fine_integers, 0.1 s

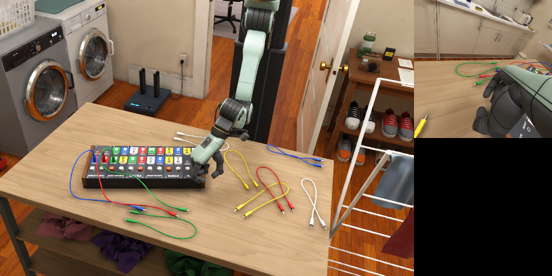R 733 -5 83, 10 19 -98, 71 -70 -7, 12, tips 22 34 129, 23 79 130, 8 52 89, -14 48 80. Base. Camera 1662 220 993, -77 -20 -60, -30 95 6
73316,-466,8268,-27666,-11363,-2437,1244,2210,3408,12878,2316,7885,13031,770,5239,8949,-1367,4804,8010,0,0,0

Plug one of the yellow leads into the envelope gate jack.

73503,2757,7976,-28723,-7727,-3200,1288,2265,3397,12827,2296,7928,13043,763,5252,8973,-1368,4796,8009,0,0,0
